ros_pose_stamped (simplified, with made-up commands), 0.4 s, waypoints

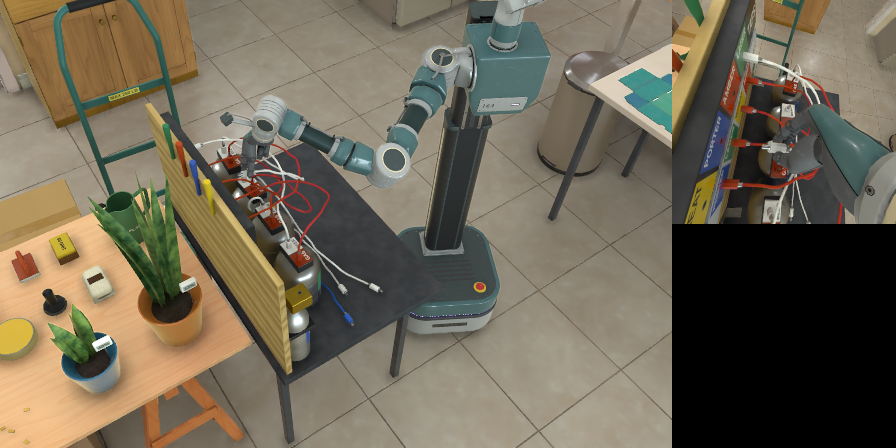R 257 -701 1075, 38 -19 -91, -92 -19 -34, 11, tips 13 31 125, 25 55 127, 7 60 125, -10 43 56, -22 42 51. Base. Camera 1500 -564 2334, -64 5 -77, 7 100 1
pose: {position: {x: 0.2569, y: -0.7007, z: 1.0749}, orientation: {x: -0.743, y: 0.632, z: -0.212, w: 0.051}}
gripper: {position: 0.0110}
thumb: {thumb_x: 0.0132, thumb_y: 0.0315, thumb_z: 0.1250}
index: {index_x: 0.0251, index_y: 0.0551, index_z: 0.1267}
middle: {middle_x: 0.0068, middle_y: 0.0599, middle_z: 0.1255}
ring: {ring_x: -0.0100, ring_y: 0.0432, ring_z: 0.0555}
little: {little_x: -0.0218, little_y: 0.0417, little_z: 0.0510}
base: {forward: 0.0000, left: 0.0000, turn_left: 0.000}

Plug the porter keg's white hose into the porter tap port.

pose: {position: {x: 0.2551, y: -0.7008, z: 1.0756}, orientation: {x: -0.744, y: 0.632, z: -0.212, w: 0.050}}
gripper: {position: 0.0000}
thumb: {thumb_x: 0.0162, thumb_y: 0.0502, thumb_z: 0.1195}
index: {index_x: 0.0218, index_y: 0.0438, index_z: 0.1227}
middle: {middle_x: 0.0063, middle_y: 0.0517, middle_z: 0.1221}
ring: {ring_x: -0.0101, ring_y: 0.0435, ring_z: 0.0553}
little: {little_x: -0.0214, little_y: 0.0416, little_z: 0.0510}
